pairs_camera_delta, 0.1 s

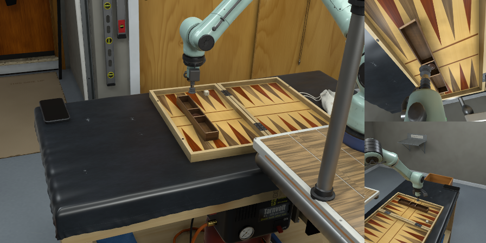R 32 -95 1438, -3 89 46, 99 -3 12, 40. Camera 670, 3 -89 -46

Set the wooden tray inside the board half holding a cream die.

position x=+0 y=-21 z=-11 rotation rx=+0.0 ry=+0.1 rz=-0.1
